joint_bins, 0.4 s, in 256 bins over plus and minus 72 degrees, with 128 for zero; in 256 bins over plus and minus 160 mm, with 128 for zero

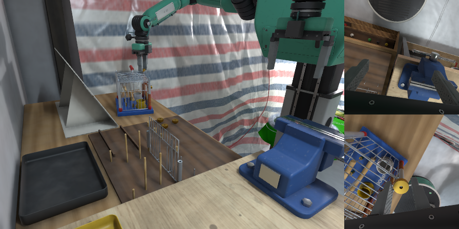R joints 39 103 -62 111 -88 65 72, 369 -606 170, 0 0 -100, -88 -47 0, 32. L joints 86 34 -81 142 -87 97 -72, 323 100 283, 0 0 -100, 0 100 0, 110. Torso joints 750. Base. Camera 911 373 387, -55 -74 -39, -81 59 2

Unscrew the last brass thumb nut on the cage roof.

125 128 130 128 129 127 219 74 128 128 128 128 128 128 128 255 128 128 128 128
